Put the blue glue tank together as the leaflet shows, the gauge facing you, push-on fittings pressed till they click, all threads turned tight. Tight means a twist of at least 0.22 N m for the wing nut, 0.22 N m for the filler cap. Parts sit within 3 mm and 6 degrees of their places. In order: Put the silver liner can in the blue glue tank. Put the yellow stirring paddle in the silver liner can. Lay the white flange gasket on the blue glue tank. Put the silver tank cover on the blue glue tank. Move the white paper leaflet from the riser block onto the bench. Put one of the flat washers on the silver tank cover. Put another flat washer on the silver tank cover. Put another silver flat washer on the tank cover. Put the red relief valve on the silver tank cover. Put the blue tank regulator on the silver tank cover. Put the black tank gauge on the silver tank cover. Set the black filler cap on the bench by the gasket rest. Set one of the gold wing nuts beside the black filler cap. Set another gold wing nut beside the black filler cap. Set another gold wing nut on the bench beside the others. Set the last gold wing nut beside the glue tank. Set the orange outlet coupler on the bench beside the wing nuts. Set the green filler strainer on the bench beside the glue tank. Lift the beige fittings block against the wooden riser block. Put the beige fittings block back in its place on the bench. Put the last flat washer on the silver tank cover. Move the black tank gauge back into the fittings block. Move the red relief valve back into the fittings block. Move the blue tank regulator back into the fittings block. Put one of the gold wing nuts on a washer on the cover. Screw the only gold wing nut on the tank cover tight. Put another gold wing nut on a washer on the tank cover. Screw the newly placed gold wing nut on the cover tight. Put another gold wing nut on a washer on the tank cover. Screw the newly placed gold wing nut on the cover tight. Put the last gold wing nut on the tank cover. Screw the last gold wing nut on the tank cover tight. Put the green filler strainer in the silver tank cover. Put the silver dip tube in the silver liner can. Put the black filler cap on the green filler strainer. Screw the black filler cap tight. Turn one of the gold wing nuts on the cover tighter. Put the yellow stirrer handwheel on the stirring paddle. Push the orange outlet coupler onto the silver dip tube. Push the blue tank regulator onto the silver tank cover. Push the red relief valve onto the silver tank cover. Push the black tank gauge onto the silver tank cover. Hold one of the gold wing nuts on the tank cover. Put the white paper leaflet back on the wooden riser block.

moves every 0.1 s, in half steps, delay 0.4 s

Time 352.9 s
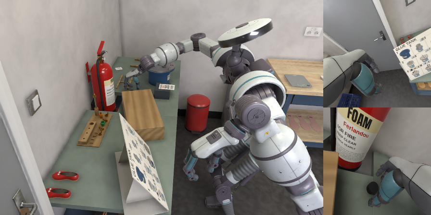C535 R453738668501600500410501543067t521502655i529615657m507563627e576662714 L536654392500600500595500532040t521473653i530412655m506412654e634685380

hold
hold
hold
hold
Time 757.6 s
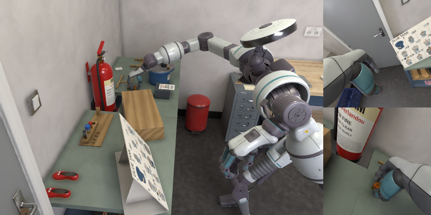C535 R457743681500600500403500524025t521536653i534581654m509581655e589660712 L564654395500600500595500532040t521473653i530412655m506412654e662685383

Rt500502500m500499500
Rt501507498i499497499m500498499
Rt501513496i499495498m500496497
Rt501512496
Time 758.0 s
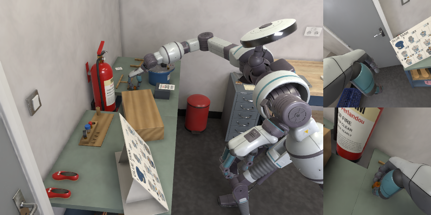C535 R457743681500600500403500524014t521541654i534576655m509574655e589660712 L564654395500600500595500532040t521473653i530412655m506412654e662685383

Ri499494499m499495498
Rt501511497i499493498
hold
hold
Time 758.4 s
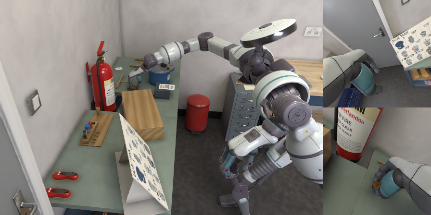C535 R457743681500600500403500524012t521542654i533576655m509574655e589660712 L564654395500600500595500532040t521473653i530412655m506412654e662685383

R500474500t501512497m500495498
R502446504
R509420516498502501500t501513496i499493498
R517412532500502500500m500494498e533472514
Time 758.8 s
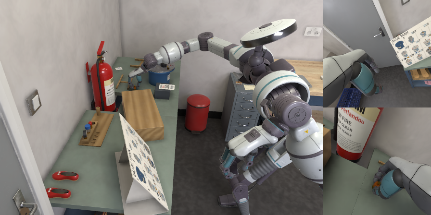C535 R457743681500600500403500524011t521543653i534576655m509573654e589660712 L564654395500600500595500532040t521473653i530412655m506412654e662685383

R527408545500504500500t501514496i499492498e544470517
R533410552500504500500
R541416558500506500500
R543418558500506500500m499493497
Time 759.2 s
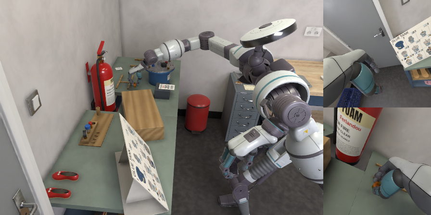C535 R458734683500600500403500525011t521543653i534576655m509573654e592658713 L564654395500600500595500532040t521473653i530412655m506412654e662685383

R548420558500508500500
R551422559499508498500
R553424560499508498500m500494497
R553424560499508498500
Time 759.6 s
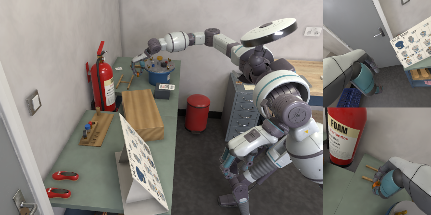C535 R465715693500600500404500528011t521543653i534575655m509573655e602653716 L564654395500600500595500532040t521473653i530412655m506412654e663685383

R559430561500510500500
R561434562502510499500
R565440565500508500500
R567448568499506498500e558500507
